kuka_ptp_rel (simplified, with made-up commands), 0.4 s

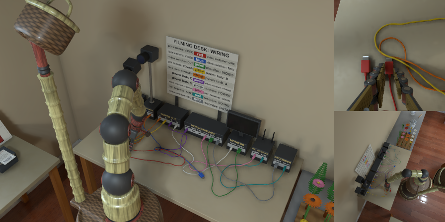R joints -26 15 48 90 38 28 -112, 467 303 889, -7 29 -95, 97 23 0, 19. Torso joints 295. Base. Camera -595 -626 2271, 66 41 -63, 52 -85 -1

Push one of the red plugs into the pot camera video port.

PTP_REL {A1 0.05, A2 -1.08, A3 -0.70, A4 0.91, A5 -0.95, A6 0.69, A7 1.04}
GRIP(0.2)
